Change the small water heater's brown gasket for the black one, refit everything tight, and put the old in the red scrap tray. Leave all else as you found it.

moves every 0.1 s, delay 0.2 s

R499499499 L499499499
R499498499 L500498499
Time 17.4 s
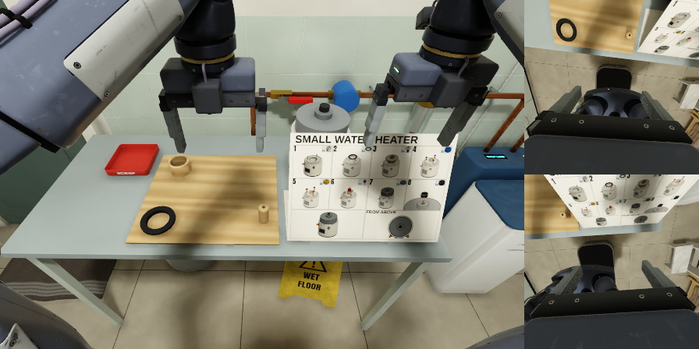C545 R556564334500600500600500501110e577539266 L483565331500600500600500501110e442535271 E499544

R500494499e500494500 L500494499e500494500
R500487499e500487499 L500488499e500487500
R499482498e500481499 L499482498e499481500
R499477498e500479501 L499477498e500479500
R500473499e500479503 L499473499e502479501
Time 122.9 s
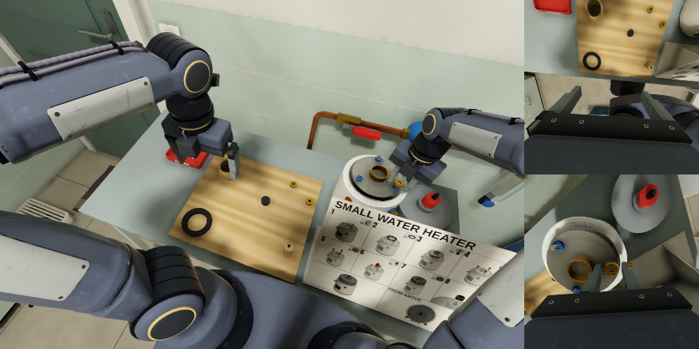C556 R595656348500600500557500418036e593554282 L471612331500600500594500466110e421539273 E520556

R499500499500556500500
R500499499500556500500
R500499499501552500475
R500499499501533500500
hold
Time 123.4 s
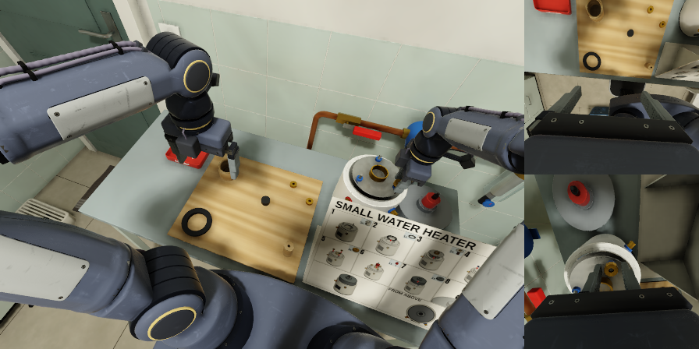C556 R595656348500600499456499410036e585551285 L471611331500600500594500466110e421539273 E520556

hold
hold
hold
R500500499500476500500
R500500499500451500500
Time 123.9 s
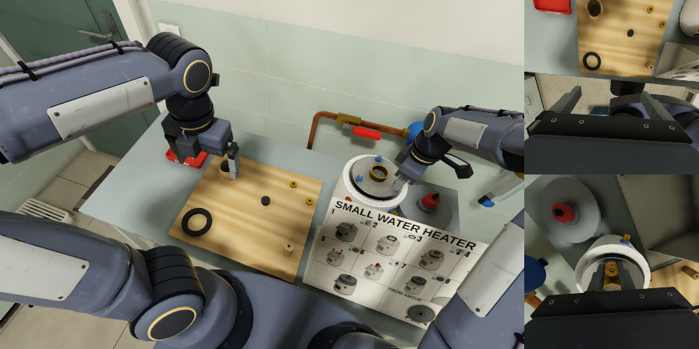C556 R595656348500600500432500427025e582551285 L471612331500600500594500466110e421539273 E520556

R500500498500442500500e519506495
R500500498500441500500
R500500498500441500500
R500500498500443500500
R500500498500442500500
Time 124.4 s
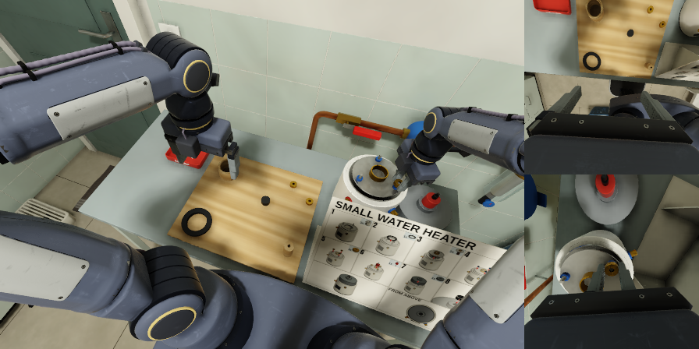C556 R595655348500600500517500401025e589553283 L471611331500600500594500466110e420539273 E520556

R500500498500441500500
R500500498500442500500
R500500498500441500500e516509496
R500500498500441500500
R500500498500441500500
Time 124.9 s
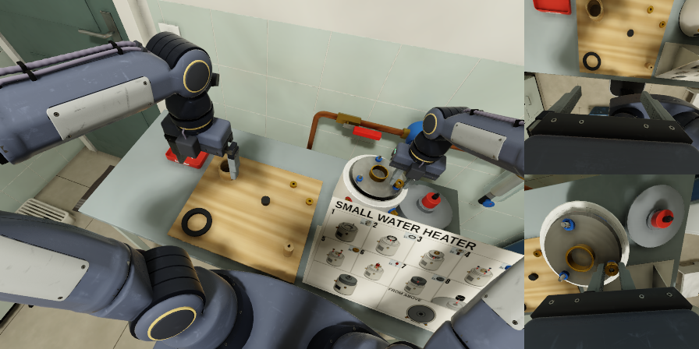C556 R595655348500600500598500480025e598557280 L471611331500600500594500466110e420539273 E520556

R500500498500442500500
R500500498500442500500
R500500498500442500500
R501500498500441500500e515511497
R501500498500442500500
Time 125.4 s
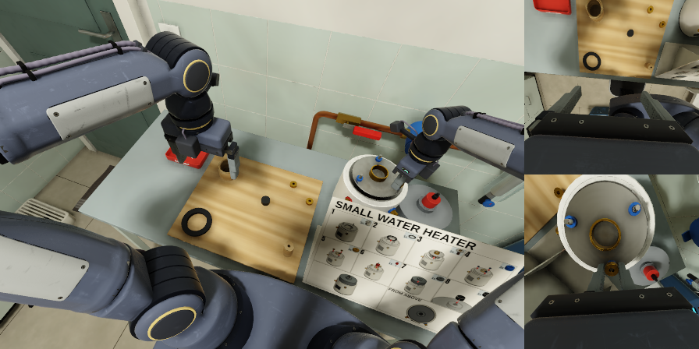C556 R595655348500600500570500571025e603560279 L471611331500600500594500466110e420539273 E520556

R501500498500443500500
R501500498500441500500
R501500498500442500500
R501500498500442500500e512514498
R501500499500446500500
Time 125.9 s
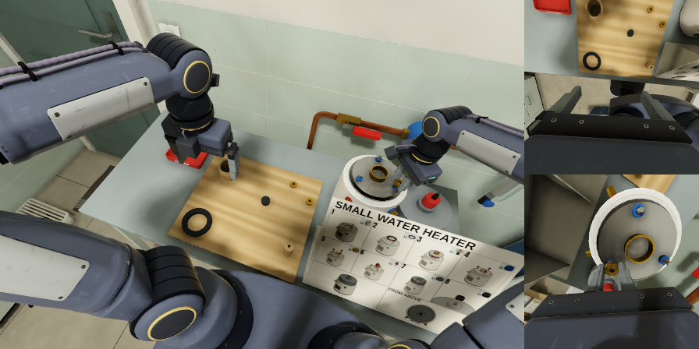C556 R595655348500600500457500590025e611566277 L471612331500600500594500466110e421539273 E520556

R500498499500466500500
R500497499
hold
R500498499500500500500
R500499499
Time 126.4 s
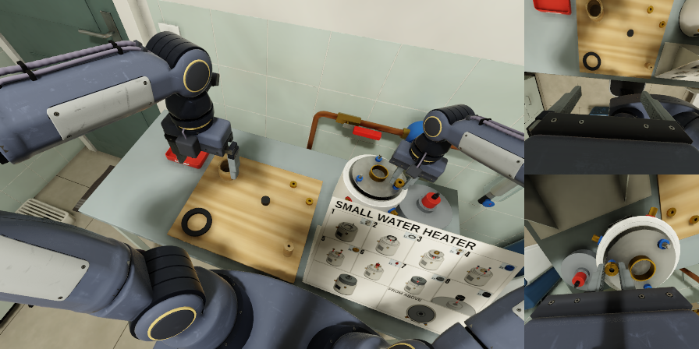C556 R595655348500600500418500557025e614569276 L471611331500600500594500466110e420539273 E520556

hold
R500498499
R500492499
R499484499
R492480500
R482479501
R468485504
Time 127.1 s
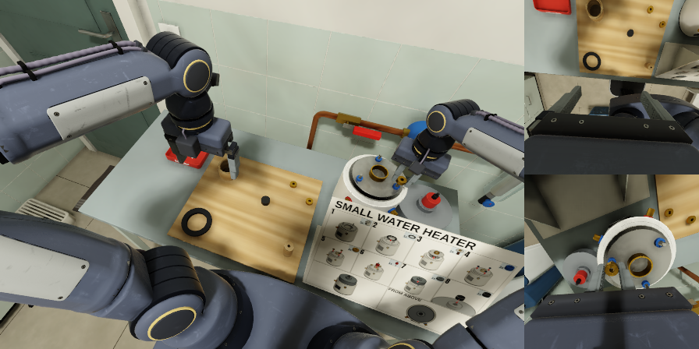C556 R594650348500600500418500557025e613568276 L471611331500600500594500466110e420539273 E520556

R455492506
R449498506
R447503506e483503523
R448509505e483507525
R450515505
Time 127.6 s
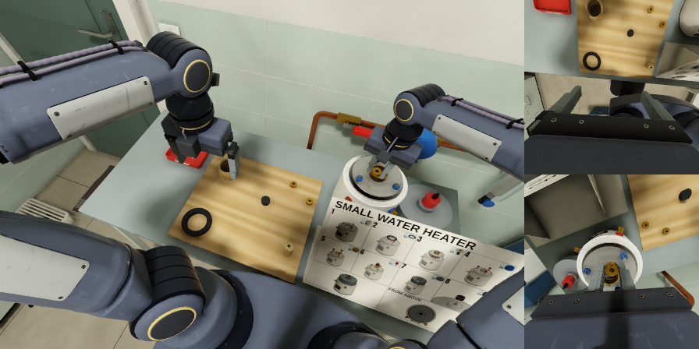C556 R573645351500600500418500557025e606564282 L471611331500600500594500466110e421539273 E520556

R452521504
R455526502
R457531501500501500500
R460535501501504500500
R462537500501514501500
